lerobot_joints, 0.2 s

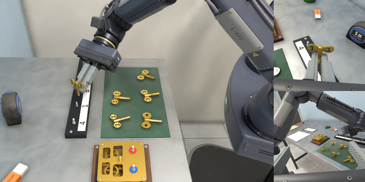R joints 12 -14 -4 145 72 73 56, 272 -75 240, 29 96 -7, 94 -30 -16, 110. L joints -10 49 3 87 -81 86 -47, 553 294 66, 14 85 -52, 99 -17 -1, 5. Torso joints 454. Base. Camera 265 748 510, 22 -72 -65, -94 -33 5
{"right_j1.pos": 12.2, "right_j2.pos": -14.4, "right_j3.pos": -4.4, "right_j4.pos": 144.9, "right_j5.pos": 72.1, "right_j6.pos": 73.2, "right_j7.pos": 55.6, "right_grip.pos": 100, "left_j1.pos": -10.0, "left_j2.pos": 49.5, "left_j3.pos": 3.2, "left_j4.pos": 87.2, "left_j5.pos": -81.1, "left_j6.pos": 86.4, "left_j7.pos": -47.1, "left_grip.pos": 5, "t1.pos": 453.9, "forward.pos": 0.0, "left.pos": 0.0, "turn_left.pos": 0.0}

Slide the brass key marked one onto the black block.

{"right_j1.pos": 12.2, "right_j2.pos": -14.4, "right_j3.pos": -4.4, "right_j4.pos": 144.9, "right_j5.pos": 72.1, "right_j6.pos": 73.3, "right_j7.pos": 55.6, "right_grip.pos": 100, "left_j1.pos": -9.9, "left_j2.pos": 51.3, "left_j3.pos": 1.8, "left_j4.pos": 86.9, "left_j5.pos": -82.8, "left_j6.pos": 86.4, "left_j7.pos": -45.3, "left_grip.pos": 0, "t1.pos": 454.0, "forward.pos": 0.1, "left.pos": 0.1, "turn_left.pos": 0.0}
